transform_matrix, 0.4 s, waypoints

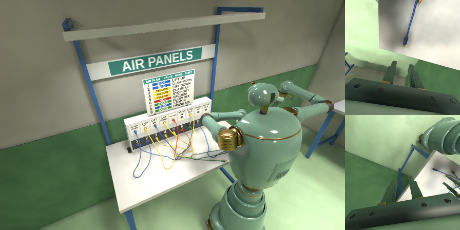R 323 -498 277, 15 14 -98, -64 77 1, 31. L 312 -202 142, 3 -43 -90, 100 7 0, 32. Base. Camera -477 803 1079, 76 -33 -55, -42 -90 -4
right matrix: -0.751 -0.644 0.146 0.323 -0.629 0.765 0.139 -0.498 -0.201 0.012 -0.979 0.277; gripper: 0.031
left matrix: -0.067 0.997 0.030 0.312 0.898 0.074 -0.433 -0.202 -0.434 -0.002 -0.901 0.142; gripper: 0.032
base: 0.000 0.000 0.000

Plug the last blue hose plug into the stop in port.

right matrix: -0.751 -0.644 0.146 0.323 -0.629 0.765 0.139 -0.498 -0.201 0.012 -0.980 0.277
left matrix: -0.062 0.998 0.021 0.310 0.902 0.065 -0.427 -0.201 -0.427 -0.008 -0.904 0.014
